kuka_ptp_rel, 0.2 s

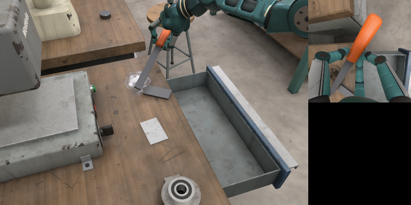R joints -26 46 42 37 -36 129, 663 335 52, 30 21 -93, -53 -77 -34, 15, tips 0 -35 152, 5 3 151, -5 3 151. Torso joints 744. Camera -62 574 530, 69 -18 -71, -29 -96 -3

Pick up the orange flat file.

PTP_REL {A1 -0.24, A2 -0.10, A3 -1.10, A4 -0.02, A5 2.03, A6 0.57}
GRIP(26.1)
